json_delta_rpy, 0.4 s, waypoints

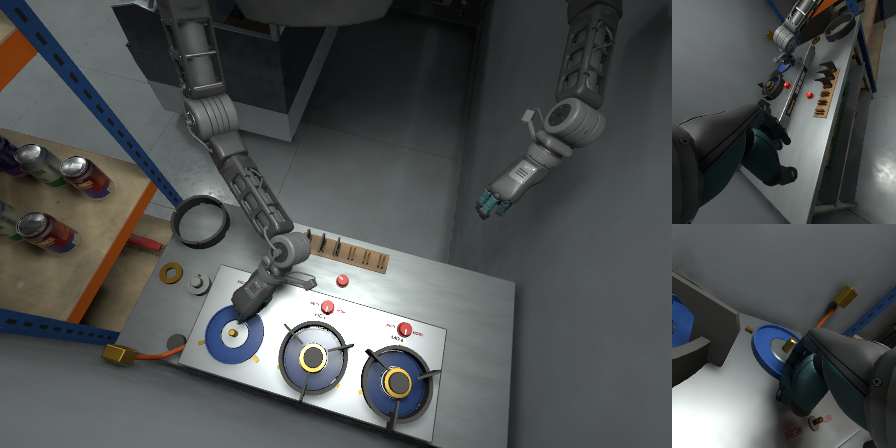R 596 -189 75, 14 -15 -98, 57 -80 20, 0, tips 17 38 106, 19 51 108, 6 45 63, -10 42 56. L 428 381 255, 14 10 -99, -49 87 2, 36, tips 15 -22 124, 24 -72 126, 7 -72 126, -10 -40 66. Base. Camera 744 -35 917, -41 7 -91, 8 100 4

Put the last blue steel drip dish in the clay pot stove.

{"right": {"position": {"x": -0.2, "y": -0.4, "z": -1.2}, "rotation": {"roll": -0.2, "pitch": 0.1, "yaw": 0.0}, "grip": 0.02, "thumb": {"thumb_x": 0.4, "thumb_y": -7.6, "thumb_z": 0.3}, "index": {"index_x": -0.7, "index_y": 8.6, "index_z": 0.0}, "middle": {"middle_x": 0.0, "middle_y": -0.5, "middle_z": 0.3}, "ring": {"ring_x": 0.0, "ring_y": -0.5, "ring_z": 1.0}}, "left": {"position": {"x": 0.0, "y": 0.0, "z": 0.1}, "thumb": {"thumb_x": 0.0, "thumb_y": 0.7, "thumb_z": 0.0}, "index": {"index_x": 0.0, "index_y": -0.1, "index_z": 0.0}, "middle": {"middle_x": 0.0, "middle_y": -0.1, "middle_z": 0.0}, "ring": {"ring_x": 0.0, "ring_y": 0.0, "ring_z": 0.1}}}
